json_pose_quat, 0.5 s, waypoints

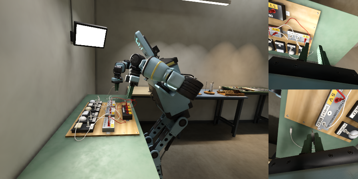R 440 -162 150, 4 -5 -100, 80 60 1, 10. L 367 419 244, 20 1 -98, -3 100 0, 27. Base. Camera 443 1168 443, -13 -97 -21, -99 13 5
{"right": {"position": [0.440, -0.162, 0.150], "rotation": [0.029, 0.449, 0.893, -0.011], "gripper": 0.010}, "left": {"position": [0.367, 0.419, 0.244], "rotation": [0.103, -0.013, 0.995, 0.002], "gripper": 0.027}, "base": [0.000, 0.000, 0.000]}

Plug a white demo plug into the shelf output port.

{"right": {"position": [0.468, -0.105, 0.140], "rotation": [0.251, 0.301, 0.916, -0.080], "gripper": 0.000}, "left": {"position": [0.368, 0.418, 0.243]}}
